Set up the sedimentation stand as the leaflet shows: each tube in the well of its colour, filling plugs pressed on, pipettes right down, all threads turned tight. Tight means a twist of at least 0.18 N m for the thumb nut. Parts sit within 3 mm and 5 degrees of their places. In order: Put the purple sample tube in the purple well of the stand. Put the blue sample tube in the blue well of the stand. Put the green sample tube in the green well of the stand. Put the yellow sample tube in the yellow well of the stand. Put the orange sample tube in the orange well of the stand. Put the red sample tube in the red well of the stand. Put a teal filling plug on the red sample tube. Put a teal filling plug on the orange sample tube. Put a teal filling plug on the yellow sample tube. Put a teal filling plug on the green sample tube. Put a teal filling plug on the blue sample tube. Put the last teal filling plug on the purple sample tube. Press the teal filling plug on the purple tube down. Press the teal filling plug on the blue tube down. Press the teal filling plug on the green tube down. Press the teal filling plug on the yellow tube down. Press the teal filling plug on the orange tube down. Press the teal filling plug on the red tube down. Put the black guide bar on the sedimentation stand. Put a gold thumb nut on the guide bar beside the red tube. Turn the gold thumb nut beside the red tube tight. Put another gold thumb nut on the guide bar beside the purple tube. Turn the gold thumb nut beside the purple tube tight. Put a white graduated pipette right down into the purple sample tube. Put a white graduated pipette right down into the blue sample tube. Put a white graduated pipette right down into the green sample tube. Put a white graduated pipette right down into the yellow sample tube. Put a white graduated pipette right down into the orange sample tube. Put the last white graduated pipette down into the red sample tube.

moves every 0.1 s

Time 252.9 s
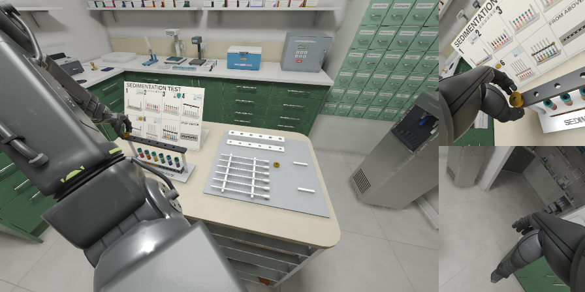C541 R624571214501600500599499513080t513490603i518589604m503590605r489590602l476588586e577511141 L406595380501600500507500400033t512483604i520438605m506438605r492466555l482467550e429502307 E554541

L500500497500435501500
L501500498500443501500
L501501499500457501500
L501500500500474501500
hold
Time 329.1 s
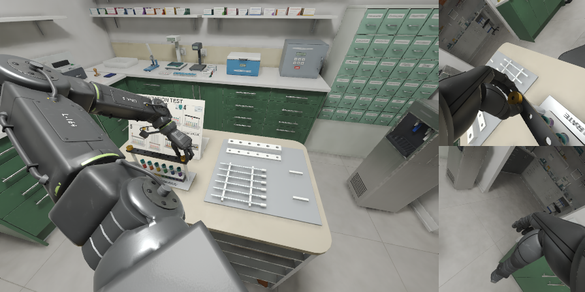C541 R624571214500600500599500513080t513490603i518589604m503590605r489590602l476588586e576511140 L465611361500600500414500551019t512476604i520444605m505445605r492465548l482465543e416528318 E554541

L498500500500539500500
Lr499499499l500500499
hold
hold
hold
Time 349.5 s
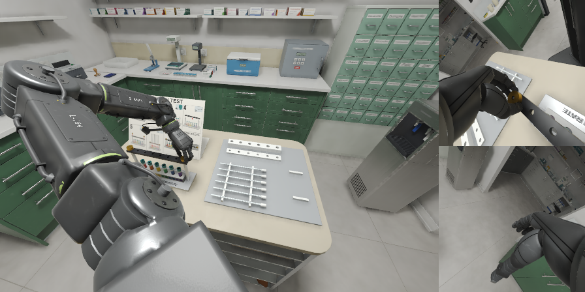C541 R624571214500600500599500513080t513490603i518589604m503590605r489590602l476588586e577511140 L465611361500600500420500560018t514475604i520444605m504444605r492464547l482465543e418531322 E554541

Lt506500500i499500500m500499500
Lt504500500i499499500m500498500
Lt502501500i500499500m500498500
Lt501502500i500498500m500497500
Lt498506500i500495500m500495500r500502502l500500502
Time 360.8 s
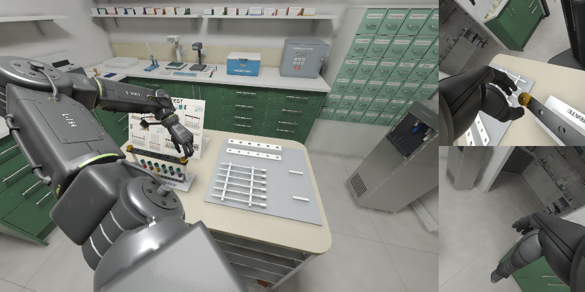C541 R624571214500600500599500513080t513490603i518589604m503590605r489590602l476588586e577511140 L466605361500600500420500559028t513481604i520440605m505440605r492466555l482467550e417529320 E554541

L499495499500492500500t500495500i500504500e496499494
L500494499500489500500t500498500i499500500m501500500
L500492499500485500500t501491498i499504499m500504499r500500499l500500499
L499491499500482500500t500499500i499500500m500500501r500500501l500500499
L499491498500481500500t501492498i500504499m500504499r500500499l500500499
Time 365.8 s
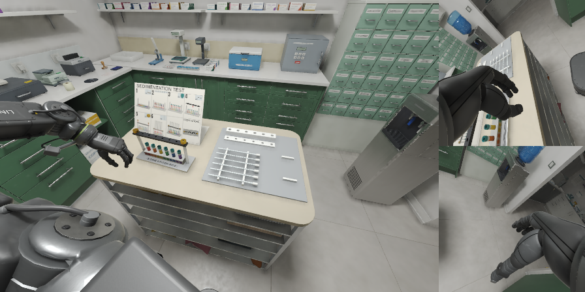C542 R621570262500600500587500550080t513490603i518589604m503590605r489590602l476588586e604511175 L419599339501600500401501488021t512477604i520444606m505444605r492466556l482467550e390522274 E531542

L517510509501495493500
L529517517501491488500
L544523525501487483500e492534521
L558528532500483478500e493544528
L574530538498480475500e496551535
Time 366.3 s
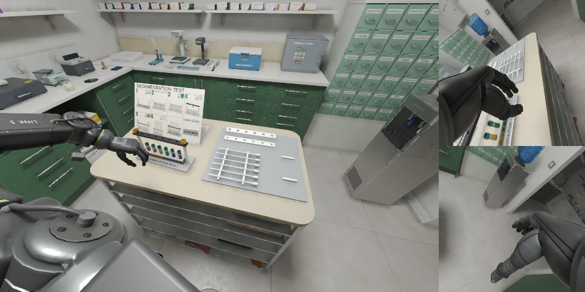C542 R621570262500600500587500550080t513490603i518589604m503590605r489590602l476588586e604511175 L432606346517598502404517476021t512477604i520444606m505444605r492466556l482467550e387531280 E531542

L589530541494477473500e503558545
L603529541490475473500e512560553
L616527538485475474500e525558561
L626524531481475478500e536555567
L633521521478476483500e550548570
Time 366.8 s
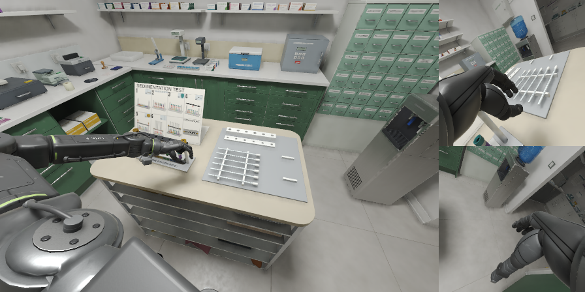C542 R621570262500600500587499550080t513490603i518589604m503590605r489590602l476588586e604511175 L473618362550586498428541443021t512477604i520444606m505444605r492466556l482467550e393554301 E531542

L636518508476478490500e564536571
L633514494476480498500e577521570
L624512481478483507500e589505566
L610512470482484515500e595492557
L591511464488485521500e600478547
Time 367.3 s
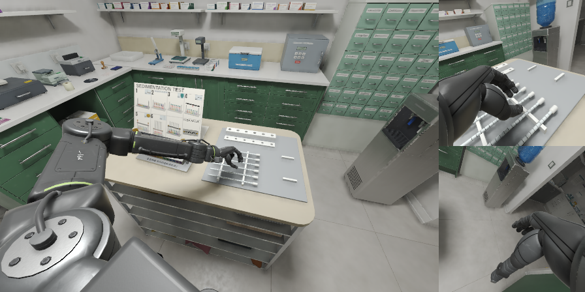C542 R620570262501600500587500550080t513490603i518589604m503590605r489590602l476588586e604511175 L524625360555582486449520416021t512477604i520444606m505444605r492466556l482467550e422563328 E531542

L570509463494486527500e600467535
Re501500501 L548505467501486530500e597458522
L528500474508486531500e590454510
L512495482514486531500e582452500
L501490491517486528500e574454492
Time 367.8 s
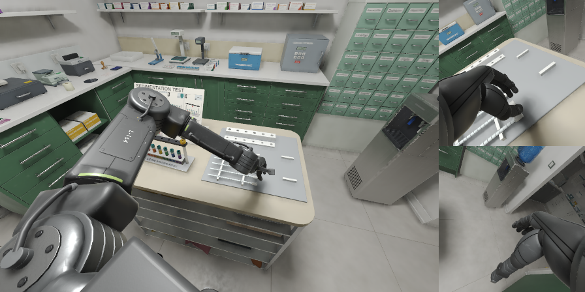C542 R620571262500600500587500550080t513490603i518589604m503590605r489590602l476588586e603511175 L543628348524597494462503407021t512477604i520444606m505444605r492466556l482467550e458548337 E531542

L494485497519487525500e565457486
L490482501519488521500e553463484
L489482503517490517500e542471484
L491484504514493513500e530479487
L494489503509495508500e520487491
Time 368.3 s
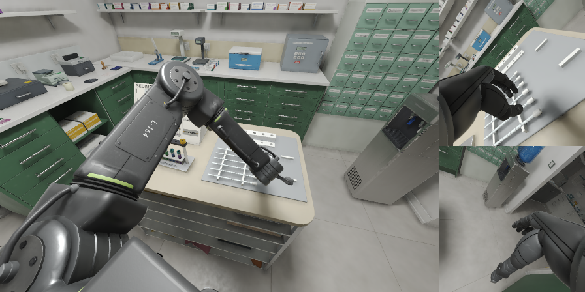C542 R620570262500600500587500550080t513490603i518589604m503590605r489590602l476588586e603511175 L539622349496598518474517405021t512477604i520444606m505444605r492466556l482467550e478534332 E531542

L496493502
L497497500502499502500
L498499500
hold
hold
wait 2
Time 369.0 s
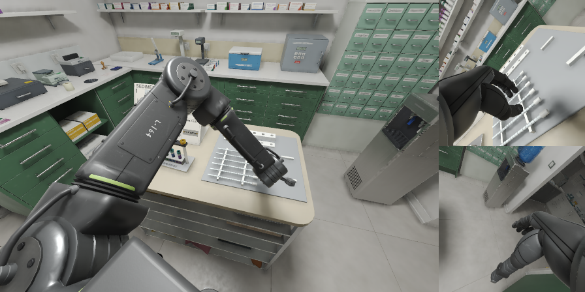C542 R620571262500600500587500550080t513490603i518589604m503590605r489590602l476588586e603511175 L539621350491597522476520405021t512477604i520444606m505444605r492466556l482467550e481533330 E531542

L498499500
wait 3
L498506500
L498514500
L498524500
L499530499
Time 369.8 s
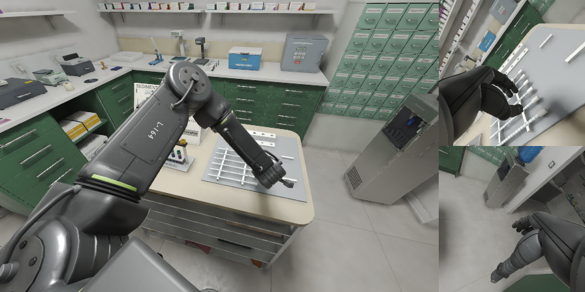C542 R620571262500600500587500550080t513490603i518589604m503590605r489590602l476588586e603511175 L538624350491597522476520405021t512477604i520444606m505444605r492466556l482467550e481535331 E531542

L499532499e511523501
L499530499e511521500
L499523500
L498517499
hold
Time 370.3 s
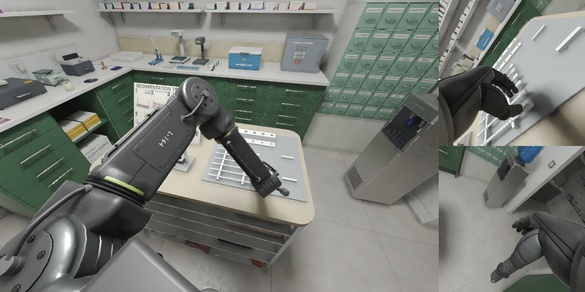C542 R620570262500600500587500550080t513490603i518589604m503590605r489590602l476588586e603511175 L538635350491597522476520405021t512477604i520444606m505444605r492466556l482467550e485543331 E531542

hold
L499501500
hold
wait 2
L499503499
L499507498
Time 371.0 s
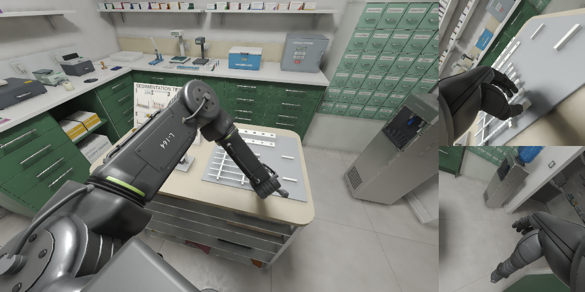C542 R620570262500600500587500550080t513490603i518589604m503590605r489590602l476588586e603511175 L539636350491597522476520405021t512477604i520444606m505444605r492466556l482467550e485544331 E531542

L499513498
L499516498
L499515498
L499511499
hold
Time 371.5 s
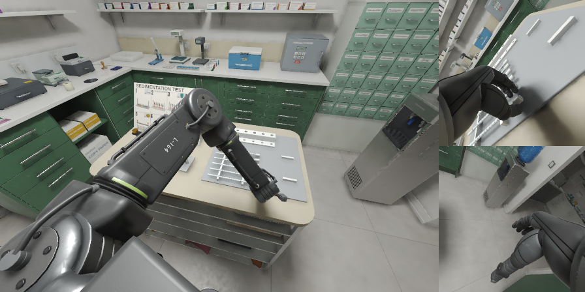C542 R620570262500600500587500550080t513490603i518589604m503590605r489590602l476588586e603511175 L539642349491597522476520405021t512477604i520444606m505444605r492466556l482467550e486549331 E531542

hold
hold
hold
Lt500497500i500504500m500503500
Lt500495500i500506500m500505500
Li500506500m500505500
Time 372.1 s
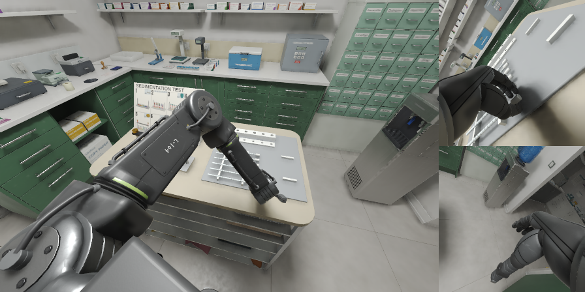C542 R620570262500600500587500550080t513490603i518589604m503590605r489590602l476588586e603511175 L539642349491597522476520405016t512475604i520447606m505446605r492466556l482467550e487549331 E531542

Lt500496500i500506500m500506500
Lt500496501m500505500
Lt500499500i500502499m500502499
Lt501495498i500503498r500500499l500500499
Lt501490496i499504498m500503498r500500497l500500498
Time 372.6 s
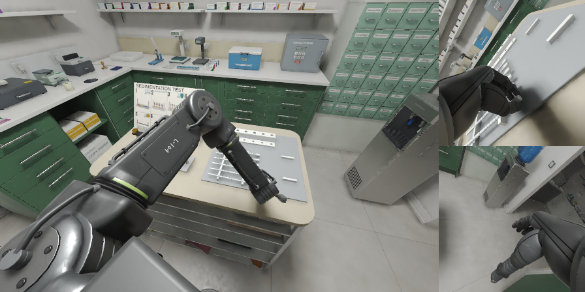C542 R620570262500600500587500550080t513490603i518589604m503590605r489590602l476588586e603511175 L539642349491597522476520405009t513473605i520451605m505451605r492466556l482467550e487549331 E531542

Ll501500498
Li499505498m500504498l501500498
Lr500500498l501500498
Li499506499r500500498
Li499505499r500500498l500500498
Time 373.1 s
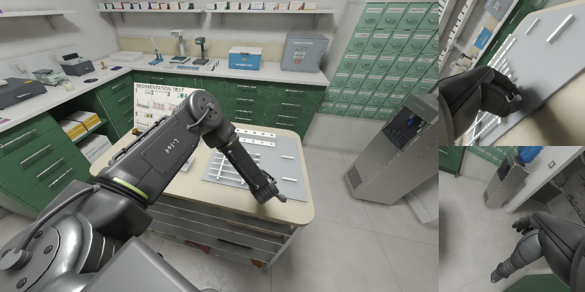C542 R620570262500600500587500550080t513490603i518589604m503590605r489590602l476588586e603511175 L539642349491597522476520405008t513472604i520452605m506451605r492466552l483467547e487549331 E531542

hold
Lm499504499r500500498l500500498
Ll501501500
Ll501501500
hold
Lr500499499
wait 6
L499492499
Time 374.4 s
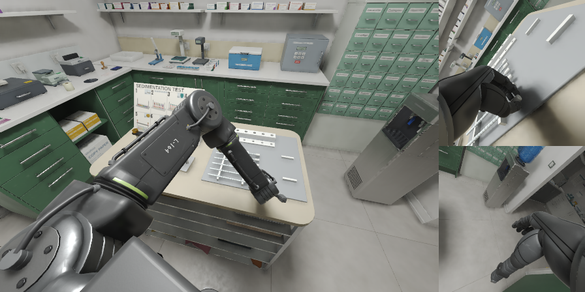C542 R620570262500600500587500550080t513490603i518589604m503590605r489590602l476588586e603511175 L539642349491597522476520405008t512472604i520452606m505451605r492466549l483468545e487549331 E531542

L498484499e497486500
L497472500500500499500e494478500
L494462501499499498500e486470501
L486452503498498494500e470464504
L476445504496497490500e452460505
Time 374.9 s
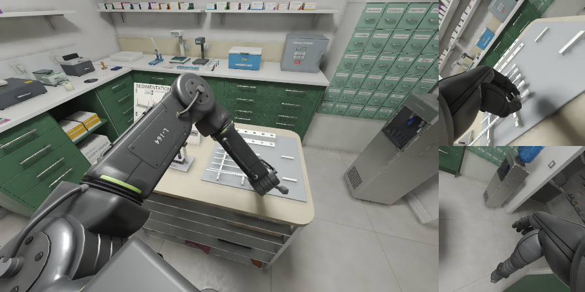C542 R620571262500600500587500550080t513490603i518589604m503590605r489590602l476588586e603511175 L536629350495598521477520405008t512472604i520452606m505451605r492466549l483468545e482540332 E531542

L465443507495495485500e434461505
L456445508494494482500e416474504
L452448508493493479500e400490501
L450450508494493478500e391509495
L450451509495493477500e389525486
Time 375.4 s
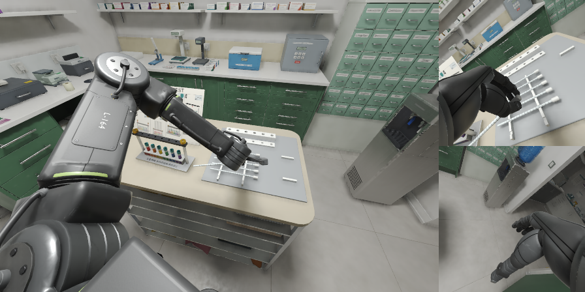C542 R620571262500600500587500550080t513490603i518589604m503590605r489590602l476588586e604511175 L521608353519597514490516402008t512472604i520452606m505451605r492466549l483468545e449531333 E531542

L449451509496492477500e393533475
L449452509496492477500e401535465
L449452509497492477500
L449452509498492477500
L450453508499492477500
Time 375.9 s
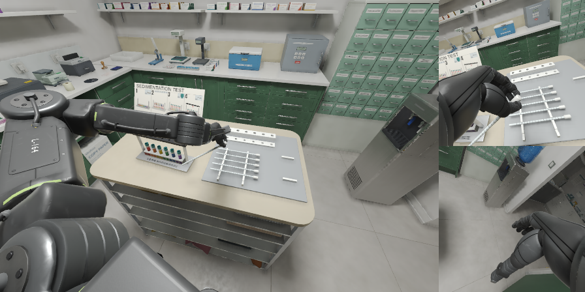C542 R621571262500600500587500550080t513490603i518589604m503590605r489590602l476588586e604511175 L502589356547588513505512401007t512472604i520452606m505451605r492466549l483468545e411544320 E531542

L451454508499491476500
L451454508500491476500
L452455509500491477500
L453457510501491477500e474539455
L455460512502491477500
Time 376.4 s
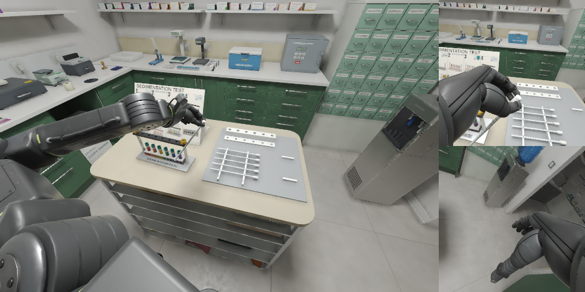C542 R621571262500600500587500550080t513490603i518589604m503590605r489590602l476588586e604511175 L484570361570569520520507402007t512472604i520452606m505451605r492466549l483468545e392559300 E531542

L457462513503491477500
L458466516503491478500
L460469519504491478500
L462474523505490478500
L463479527505490478500e499519486
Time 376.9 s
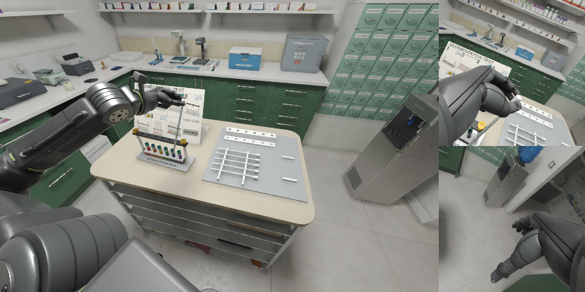C542 R621571262500600500587500550080t513490603i518589604m503590605r489590602l476588586e604511175 L469557369584543532534504406007t512472604i520452606m505451605r492466549l483468545e388570288 E531542

L463483531506490479500e501517491
L462488533506491480500e502515494
L464494532505492484500e501511495
L468501529504494488500
L477506520503495492500
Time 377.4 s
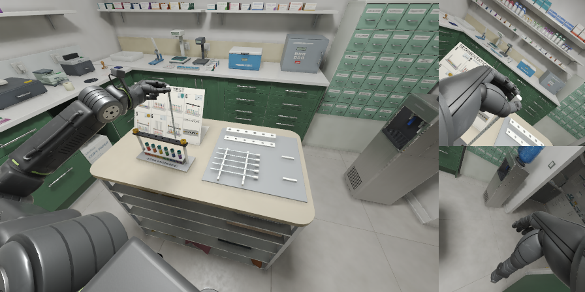C542 R621570262500600500587500550080t513490603i518589604m503590605r489590602l476588586e604511175 L455553382588521543544500410007t512472604i520452606m505451605r492466549l483468545e388575285 E531542

L486510512
L493508504
L497505501
hold
hold
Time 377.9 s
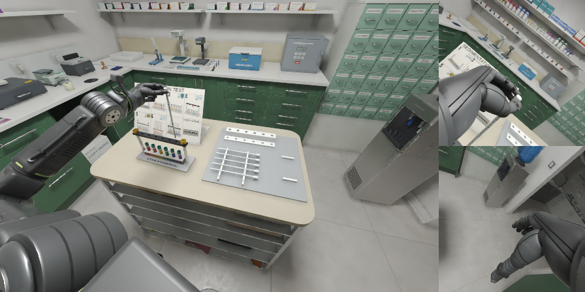C542 R621571262500600500587500550080t513490603i518589604m503590605r489590602l476588586e604511175 L453556385587518545546500411007t512472604i520452606m505451605r492466549l483468545e388576284 E531542

hold
hold
hold
L500499498
L501498497
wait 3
L499502499500500499500
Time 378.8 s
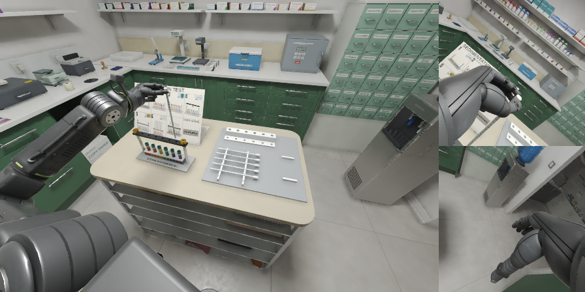C542 R621571262500600500587500550080t513490603i518589604m503590605r489590602l476588586e604511175 L453556384587518545546500411007t512472604i520452606m505451605r492466549l483468545e388576284 E531542

L498504498500500498500
L497507498
L497508498500500498500
L498507498
L498506499
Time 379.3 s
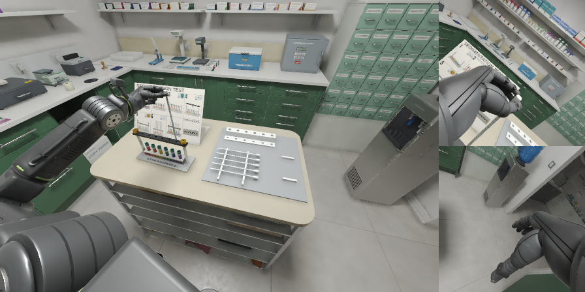C542 R621571262500600500587500550080t513490603i518589604m503590605r489590602l476588586e604511175 L452558384588516545546499411007t512472604i520452606m505451605r492466549l483468545e388577283 E531542

hold
hold
hold
hold
L500500498
L500501498
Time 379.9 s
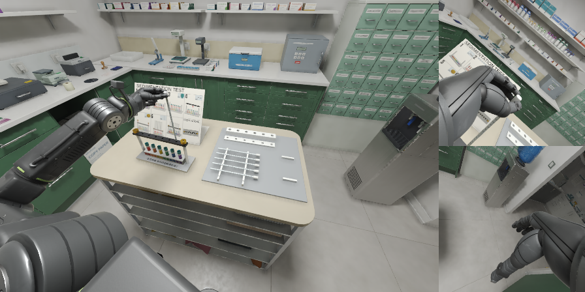C542 R621571262500600500587500550080t513490603i518589604m503590605r489590602l476588586e604511175 L452559384588516545546499411007t512472604i520452606m505451605r492466549l483468545e388577283 E531542

L500503498
L500504498
L500506498
L500509498
L500513499
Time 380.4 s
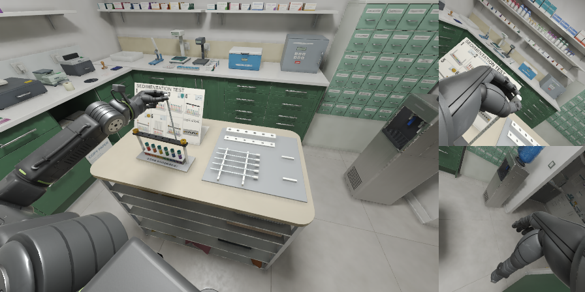C542 R621571262500600500587500550080t513490603i518589604m503590605r489590602l476588586e604511175 L452562384588516545546499411007t512472604i520452606m505451605r492466549l483468545e388578282 E531542

L500517499
L500521499e502510495
L500524499e503512495
L500524498
L500522498
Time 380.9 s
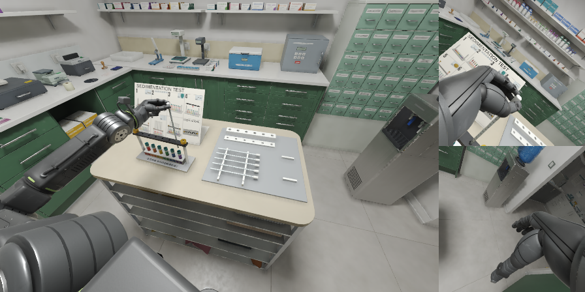C542 R621571262500600500587500550080t513490603i518589604m503590605r489590602l476588586e604511175 L452571384588516545546499411007t512472604i520452606m505451605r492466549l483468545e389582280 E531542

L500520498
L500518499
L500521499
L500524499
L499528498
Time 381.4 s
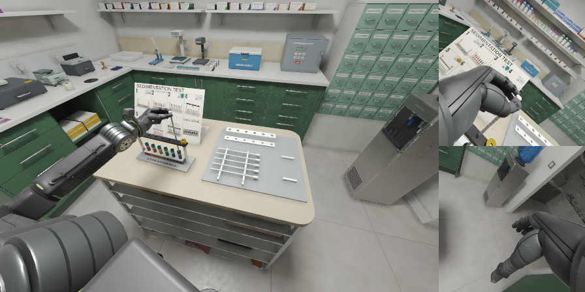C542 R621571262500600500587500550080t513490603i518589604m503590605r489590602l476588586e604511175 L452580384588516545546499411007t512472604i520452606m505451605r492466549l483468545e390585278 E531542

L500530498
L500529498
L500525499
L500519499
L500513499
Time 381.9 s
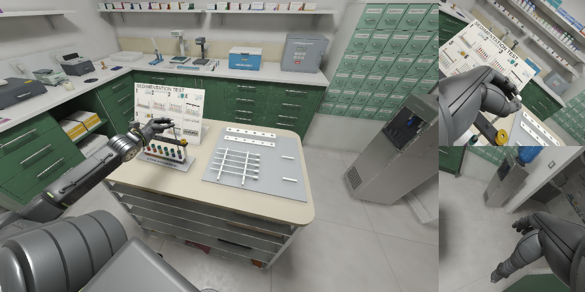C542 R621571262500600500587500550080t513490603i518589604m503590605r489590602l476588586e604511175 L452590384588516545546499411007t512472604i520452606m505451605r492466549l483468545e392590277 E531542

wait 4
L499500499
Lt501494498i499504499m500503499
Lt500498500i500501500m500501500
Lt500501500i500499500m500499500
L500500499t500501500i500499500m500499500
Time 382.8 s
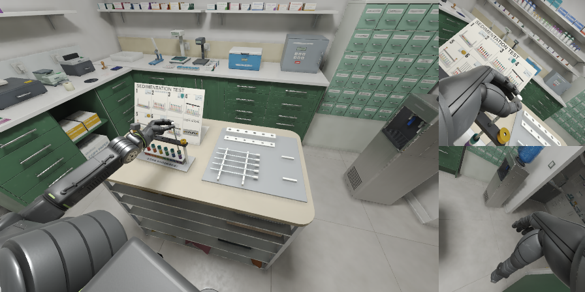C542 R621571262500600500587500550080t513490603i518589604m503590605r489590602l476588586e604511175 L452591384588516545546499411010t513473604i520451606m505450606r492466549l483468545e392590277 E531542

Lt500502500i500498500m500498500
Lt500502500i500497500m500497500
Lt500504500i500494500m500494500r500500501l500500501
Lt500503500r500500503l500500503
Lr500500503
Lr500500503
